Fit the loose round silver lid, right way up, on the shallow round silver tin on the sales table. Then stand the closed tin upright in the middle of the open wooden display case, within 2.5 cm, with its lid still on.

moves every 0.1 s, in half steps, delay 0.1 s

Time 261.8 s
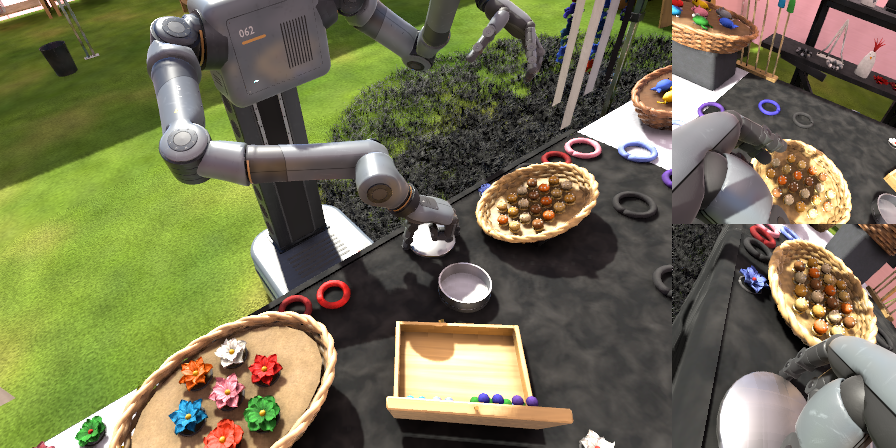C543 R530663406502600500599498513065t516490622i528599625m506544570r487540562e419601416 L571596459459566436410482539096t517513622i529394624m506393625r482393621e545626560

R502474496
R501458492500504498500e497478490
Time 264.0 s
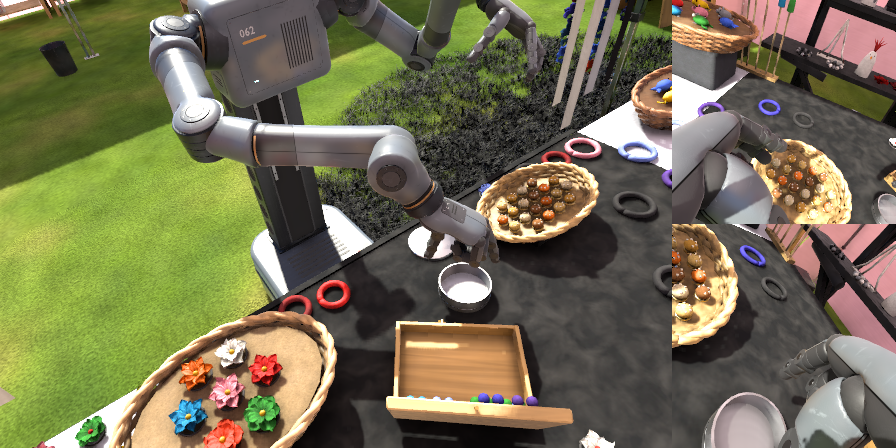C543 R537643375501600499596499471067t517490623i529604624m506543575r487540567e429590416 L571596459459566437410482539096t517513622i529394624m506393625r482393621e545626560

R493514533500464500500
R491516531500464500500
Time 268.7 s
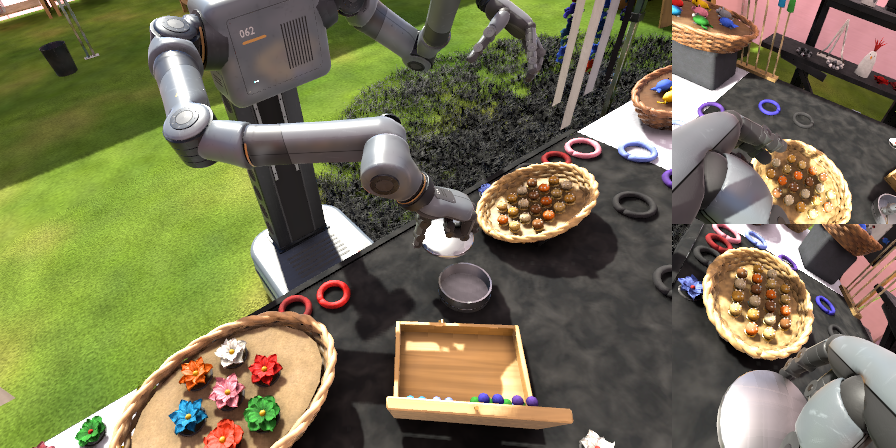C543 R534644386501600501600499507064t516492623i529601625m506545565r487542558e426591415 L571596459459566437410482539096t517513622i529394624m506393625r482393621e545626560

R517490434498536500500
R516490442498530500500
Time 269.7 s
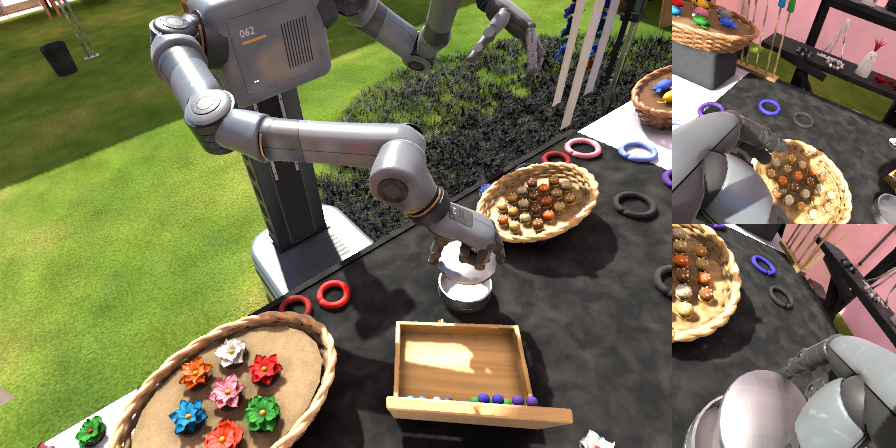C543 R538641370501600500598499479064t516492623i529601625m506545565r487542558e436587418 L571596459459566437410482539096t517513622i529394624m506393625r482393621e545626560

R501540508
R503554508
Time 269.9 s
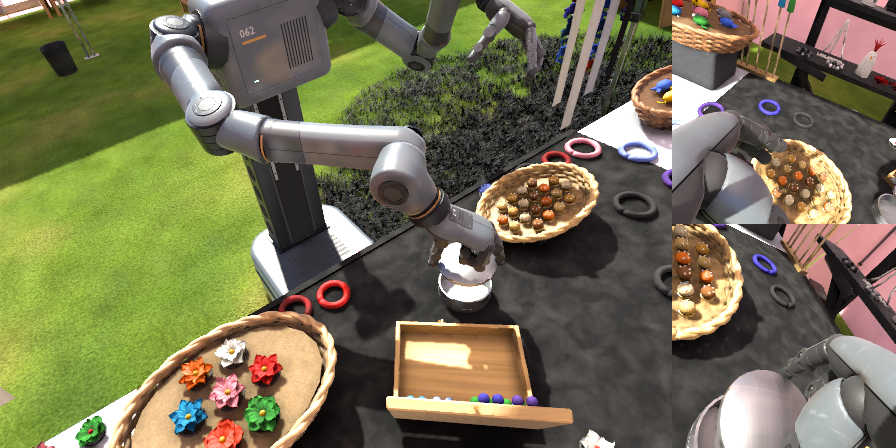C543 R538644371501600499598499479064t516492623i529601625m506545565r487542558e436588418 L571596459459566437410482539096t517513622i529394624m506393625r482393621e545626560

R503554506
R500544502
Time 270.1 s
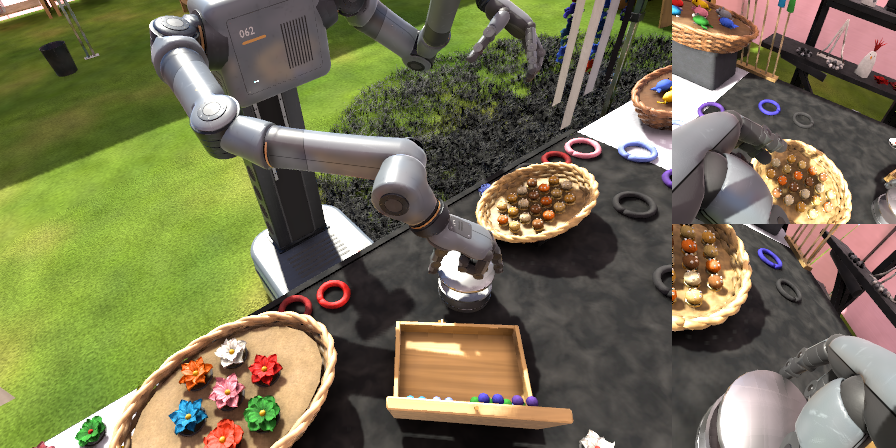C543 R539650372501600500598499479064t516492623i529601625m506545565r487542558e437591419 L571596459459566437410482539096t517513622i529394624m506393625r482393621e545626560

R498532502
R500520500
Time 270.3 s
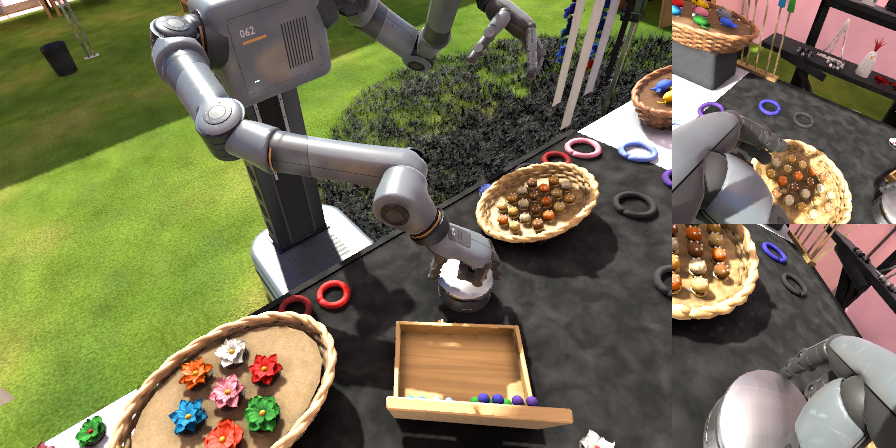C543 R539654372501600500598499479064t516492623i529601625m506545565r487542558e438593420 L571596459459566437410482539096t517513622i529394624m506393625r482393621e545626560

R500512500
hold
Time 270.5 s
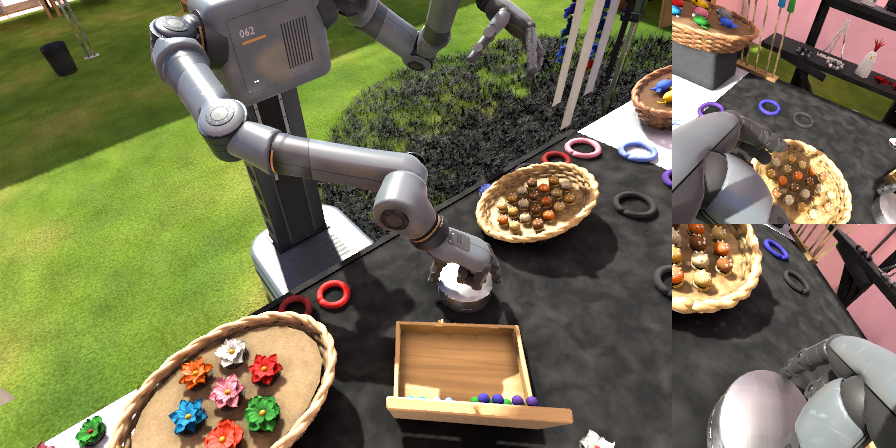C543 R539656372501600499598499479065t517492623i529601625m506545565r487542558e438594421 L571596459459566437410482539096t517513622i529394624m506393625r482393621e545626560

hold
R500502500t500504501i499495501
Rt501500500i500499500
R500500500t500499500i500501500
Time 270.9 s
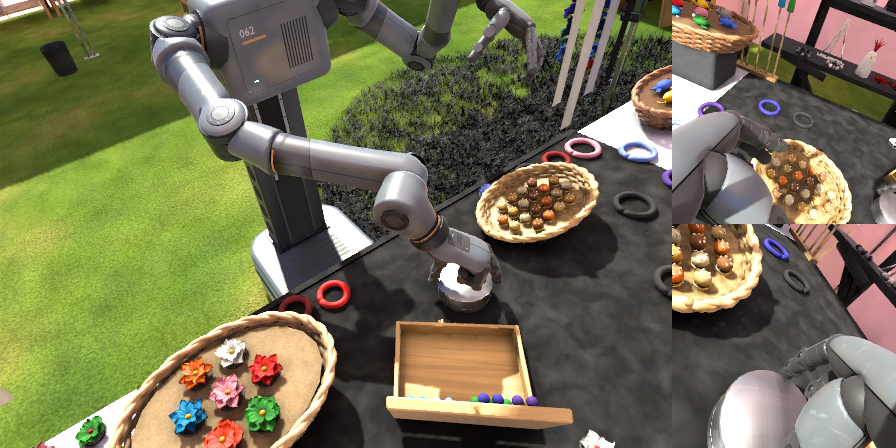C543 R539656372501600499598499479066t516491623i529601624m506545565r487542558e439594421 L571596459459566437410482539096t517513622i529394624m506393625r482393621e545626560

R500494500t500499500i500502500
R500476500t500498500i500502500e493484491
R500460500t500498499i500502499
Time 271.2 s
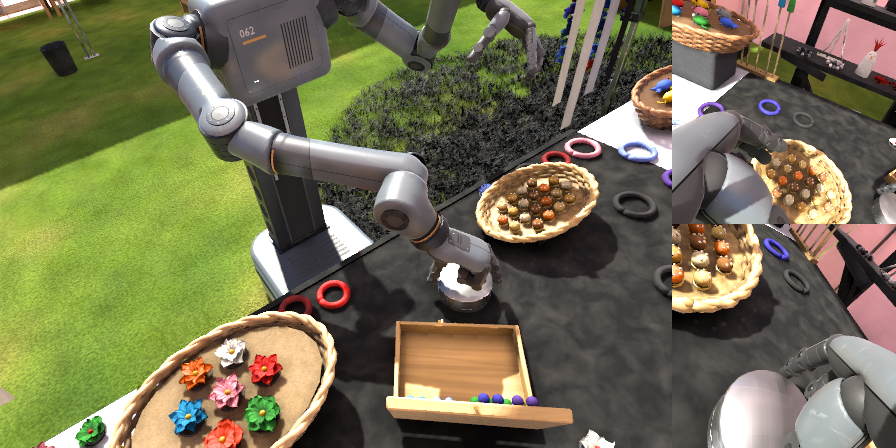C543 R539656372501600499598499479068t516490623i529603624m506545565r487542558e439594421 L571596459459566437410482539096t517513622i529394624m506393625r482393621e545626560

R498468500t500496499i500502499m500499504r500499503
Rt500498499m500499507r500499505
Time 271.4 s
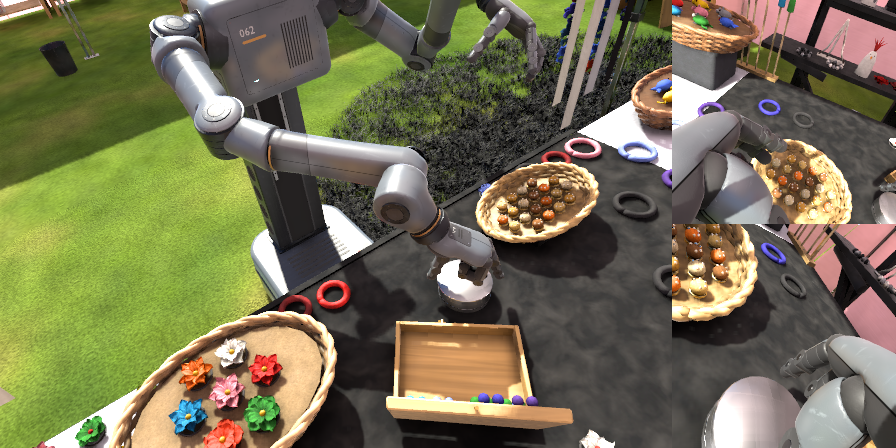C543 R539651372501600499598499479070t516488622i529604624m506545565r487542558e437591420 L571596459459566437410482539096t517513622i529394624m506393625r482393621e545626560

Rt501499500m500499507r500499506
Rm500500506r500499505
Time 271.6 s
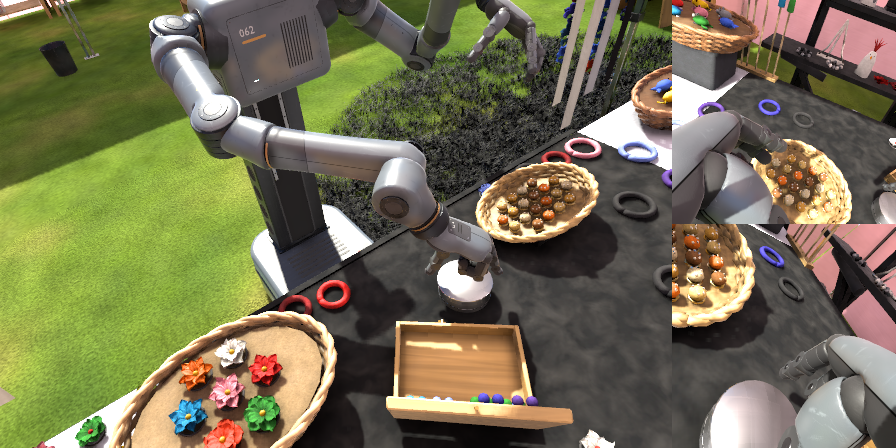C543 R538650372501600499598499479070t516487621i529602625m506544568r487541561e437591419 L571596459459566437410482539096t517513622i529394624m506393625r482393621e545626560

hold
Rm500500506r500500503
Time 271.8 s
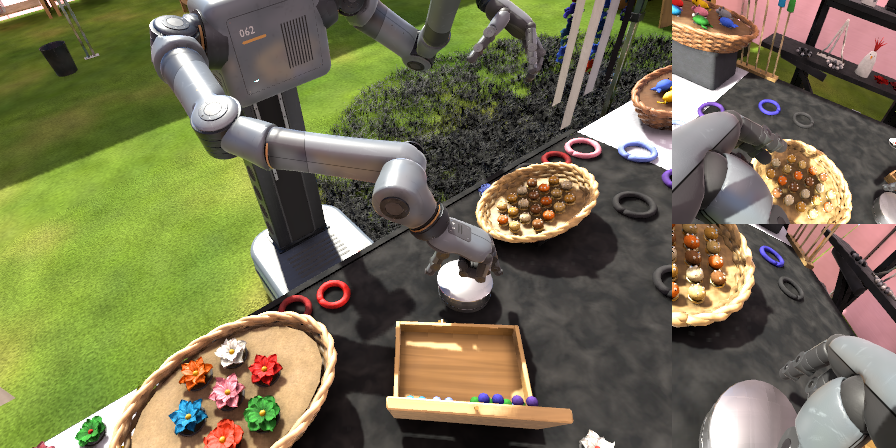C543 R539650372501600499598499479069t517487622i529602625m506543572r487540564e437591419 L571596459459566437410482539096t517513622i529394624m506393625r482393621e545626560

Rm500503521r500498513
Rm500523542r500510538
